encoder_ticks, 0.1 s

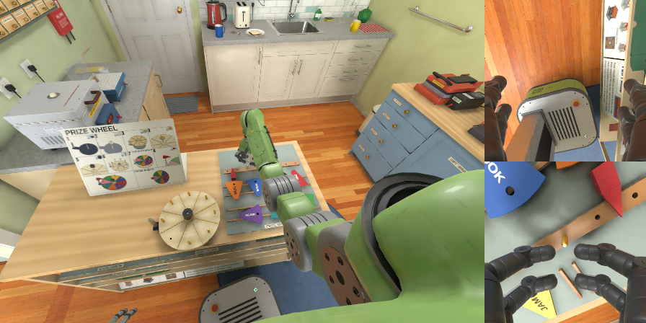R joints 6 26 26 49 137 125 81, 612 -227 904, 0 0 -100, 66 75 0, 18, tips 18 -17 131, 18 17 131, -18 17 131, -18 -17 131. L joints 69 -15 -7 103 151 96 -115, 164 427 685, 0 0 -100, 95 -30 0, 126, tips 18 74 147, 18 -74 147, -18 -74 147, -18 74 147. Torso joints 770. Base. Head -20 52. Camera 103 9 1613, 58 -23 -79, -34 -94 2
2114,2338,2344,2605,3609,3474,2974,18,18,-17,131,18,17,131,-18,17,131,-18,-17,131,2830,1878,1970,3221,3764,3139,734,126,18,74,147,18,-74,147,-18,-74,147,-18,74,147,770,0,0,2048,1821,2641

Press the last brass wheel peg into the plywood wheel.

2113,2342,2318,2605,3632,3437,2997,17,18,-16,131,18,16,131,-18,17,131,-18,-16,131,2831,1878,1970,3221,3765,3139,733,126,18,74,147,18,-74,147,-18,-74,147,-18,74,147,770,0,0,2048,1821,2641
